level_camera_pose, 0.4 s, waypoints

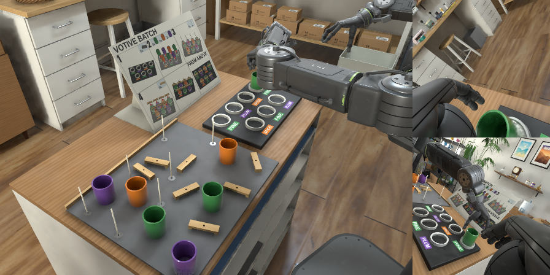R 480 475 1150, -34 90 -28, -94 -34 5, 81, tips 13 -10 103, 18 89 104, 3 90 105, -11 90 102, -24 88 86. L 200 574 1133, 0 100 0, 45 0 -89, 70, tips 12 2 104, 20 -80 105, 6 -80 105, -8 -34 52, -18 -33 47. Base. Camera 662, 0 62 79, 100 -1 0
R620619538466590472406466505081t500500500i500500500m500500500r500500500l500500500 L550643533500600500545500411070t500500500i500500500m500500500r500500500l500500500 B500500500

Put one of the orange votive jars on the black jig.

R620619537466590472406466505081 L539635499500600499545499411070r500500503l501501503
